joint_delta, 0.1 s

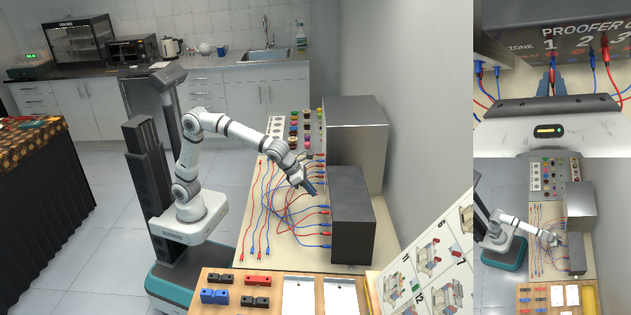R joints 4 15 92 19 42 -32, 686 2 116, 54 17 -82, 30 -95 0, 11. Torso joints 226. Base. Camera 998 -1059 909, -45 75 -49, 88 46 -11

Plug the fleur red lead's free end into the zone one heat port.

R498513482497504505489
